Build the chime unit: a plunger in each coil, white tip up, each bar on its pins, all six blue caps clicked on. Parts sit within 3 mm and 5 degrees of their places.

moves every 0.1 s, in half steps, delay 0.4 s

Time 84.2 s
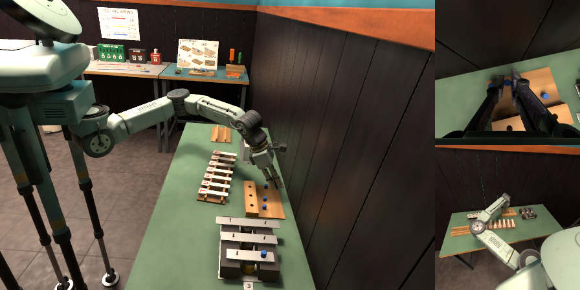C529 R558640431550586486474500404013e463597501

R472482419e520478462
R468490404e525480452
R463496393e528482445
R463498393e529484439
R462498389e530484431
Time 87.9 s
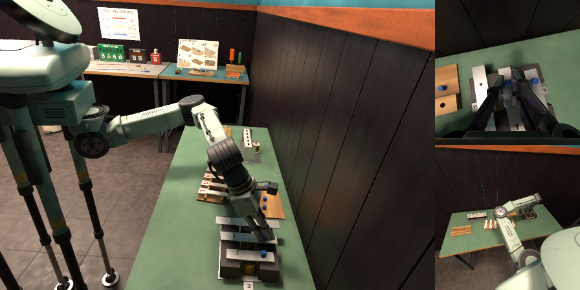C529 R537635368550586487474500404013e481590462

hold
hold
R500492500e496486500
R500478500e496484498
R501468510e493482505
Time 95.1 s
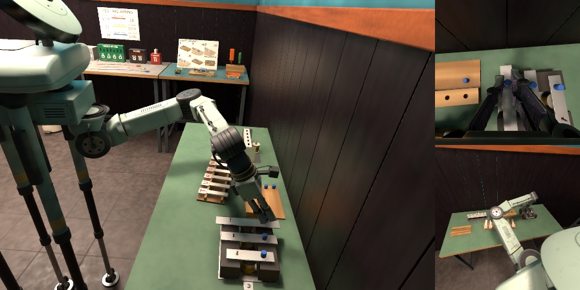C529 R540633382551586494488500401013e478587470

hold
hold
R502512500e501496494
R502496500e499488494
R500494500
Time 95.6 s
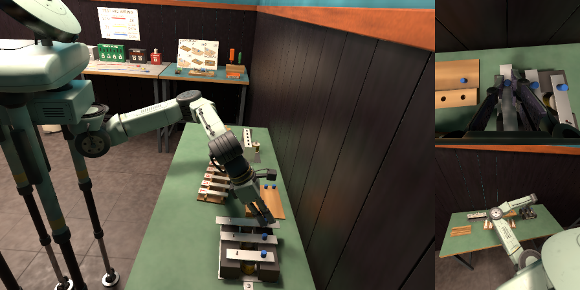C529 R540635382553585494488500401013e478589471

hold
hold
R500494500500500500510
hold
hold
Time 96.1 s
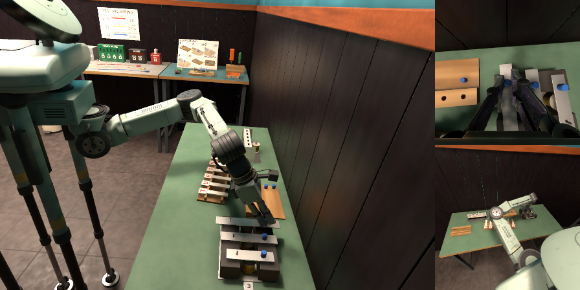C529 R540635382551586494488500401013e478588470

hold
R500494500
R500480500
R501470506500498500500
R504470519
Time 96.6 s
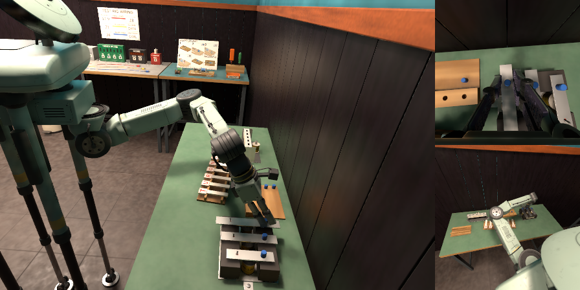C529 R540634382551586494488500401023e478587470

R509476543500494500500
R515486570498488500500e479490546
R515494582498484500500
R516500580498482500500
R513508568498484500500
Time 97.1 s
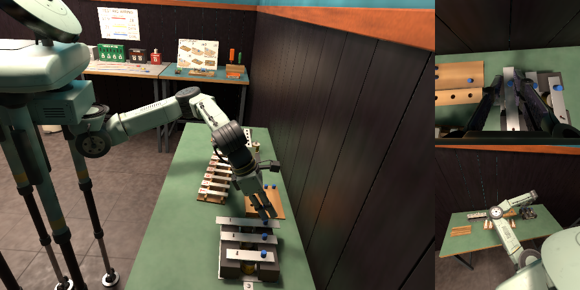C529 R540629384551586495489500401023e477585471

R512516558500486500500
R509524547502488500500
R508532539504488500500
R505540527502490500500e497508512
R502548516502492500500
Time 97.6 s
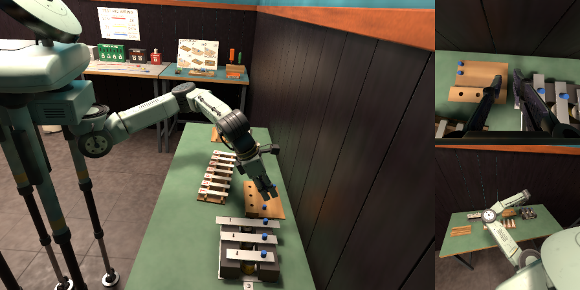C529 R544628404551586500503498400023e472585483

R501546510
R502536504500498500500
R502520502
R500510500
hold
